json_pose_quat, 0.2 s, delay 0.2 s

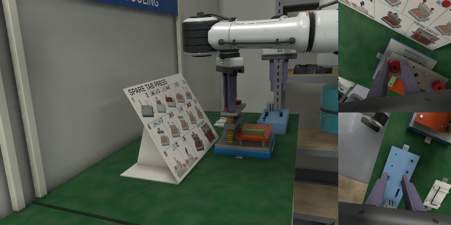R 360 -301 177, 0 0 -100, 91 42 0, 34. L 419 31 159, 0 0 -100, 74 -68 0, 27. Base. Camera -11 934 370, 59 -78 -22, -80 -60 -6
{"right": {"position": [0.360, -0.301, 0.177], "rotation": [0.000, -0.540, -0.841, 0.001], "gripper": 0.034}, "left": {"position": [0.419, 0.031, 0.159], "rotation": [0.001, 0.915, 0.403, -0.001], "gripper": 0.027}, "base": [0.000, 0.000, 0.000]}

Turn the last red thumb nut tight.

{"left": {"rotation": [0.001, 0.912, 0.410, -0.001], "gripper": 0.039}}
